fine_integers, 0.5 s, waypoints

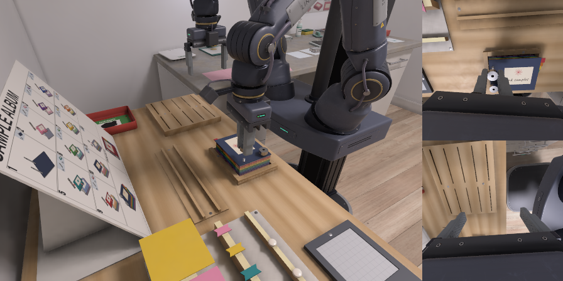R 374 -120 167, 0 0 -100, -100 -1 0, 110. L 450 212 89, -1 0 -100, -14 -99 0, 19. Base. Camera 722 581 413, -37 -74 -56, -89 46 -2
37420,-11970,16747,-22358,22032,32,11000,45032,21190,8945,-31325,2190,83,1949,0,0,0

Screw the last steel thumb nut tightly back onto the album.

37423,-12001,16720,-22366,22040,22,11000,45102,21181,6671,-31319,2213,61,1046,-7,5,5
